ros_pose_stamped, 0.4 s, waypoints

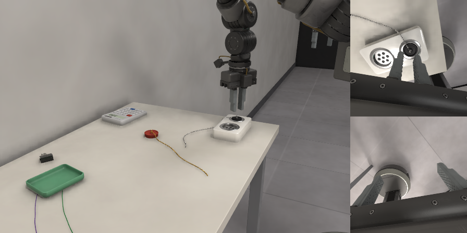R 565 -386 189, 0 0 -100, 0 -100 0, 110. L 339 348 75, 0 0 -100, -4 -100 0, 20. Base. Camera -415 1050 421, 80 -49 -35, -53 -85 -1
right_pose: {position: {x: 0.5649, y: -0.3861, z: 0.1885}, orientation: {x: 1.000, y: 0.000, z: 0.000, w: 0.000}}
right_gripper: {position: 0.1100}
left_pose: {position: {x: 0.3390, y: 0.3480, z: 0.0747}, orientation: {x: 1.000, y: -0.021, z: 0.000, w: 0.000}}
left_gripper: {position: 0.0205}
base: {forward: 0.0000, left: 0.0000, turn_left: 0.000}

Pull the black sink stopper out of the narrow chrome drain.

right_pose: {position: {x: 0.5644, y: -0.3858, z: 0.1890}, orientation: {x: 1.000, y: 0.000, z: 0.000, w: 0.000}}
left_pose: {position: {x: 0.3382, y: 0.3473, z: 0.0701}, orientation: {x: 1.000, y: -0.024, z: 0.002, w: 0.001}}
